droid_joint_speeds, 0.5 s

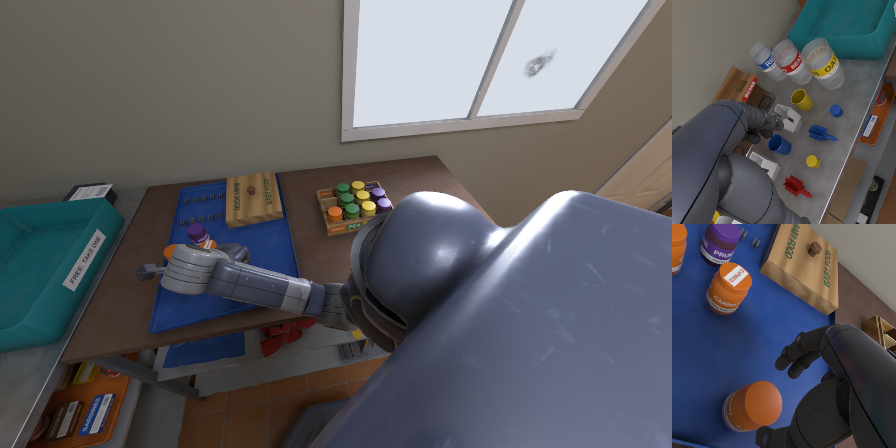R joints 17 27 -44 102 -18 -111 67, 482 -188 111, 0 0 -100, 65 -76 0, 56, tips 15 11 125, 24 82 126, 6 82 126, -10 40 66, -22 39 59. L joints 78 83 -52 112 74 -98 32, 429 356 346, 0 0 -100, -99 -15 0, 96, tips 15 12 123, 21 -106 124, 4 -106 125, -13 -107 122, -28 -104 102. Torso joints 621. Base. Head -56 47. Camera 78 -64 662, 38 -56 -73, -83 -56 0

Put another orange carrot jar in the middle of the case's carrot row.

[0.02, -0.09, -0.02, -0.05, -0.04, 0.11, 0.03, 0.41, 0.000, 0.000, 0.000, 0.000, 0.000, 0.000, 0.000, 0.000, 0.000, 0.000, 0.000, 0.000, 0.000, 0.000, 0.000, 0.00, 0.00, 0.00, 0.00, 0.00, 0.00, 0.00, 0.00, 0.000, 0.000, 0.000, 0.000, 0.000, 0.000, 0.000, 0.000, 0.000, 0.000, 0.000, 0.000, 0.000, 0.000, 0.000, 0.000, 0.000, 0.000, 0.000, 0.00, 0.00]
